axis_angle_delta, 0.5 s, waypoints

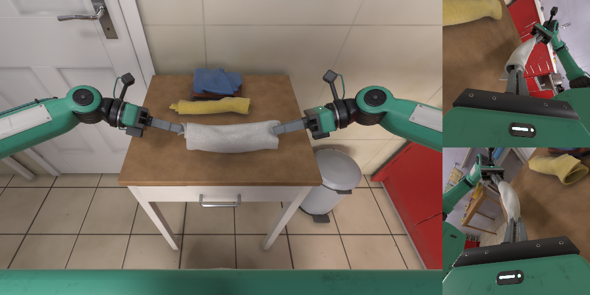R 505 -145 891, 1 92 -38, 79 -24 -57, 5. L 508 115 891, -3 -94 -35, -61 -26 75, 3. Base. Head 0 52. Camera 129 0 1299, 61 0 -79, 0 -100 0

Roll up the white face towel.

right position: 0.2 0.0 0.5; rotation: 0.26 0.93 -0.26 14.6; gripper: 0.0
left position: 0.1 0.1 0.5; rotation: -0.14 0.96 0.26 19.7; gripper: 0.0
head: 0.0 -0.1
